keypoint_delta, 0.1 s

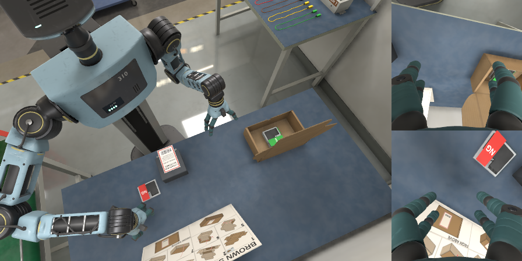R -269 880 1, 1 100 0, 48 -1 88, 64, tips 19 -40 131, 19 40 131, -19 40 131, -19 -40 131. L 52 843 396, 16 96 -22, 85 -2 53, 112, tips 19 66 132, 19 -66 131, -19 -66 131, -19 66 131. Base. Camera 1811, -6 92 40, 100 7 0

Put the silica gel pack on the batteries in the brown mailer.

R501499501498501496503501504t500500500i500500500m500500500r500500500 L501501501500499500500499500i500500500m500500500r500500500 B496490500
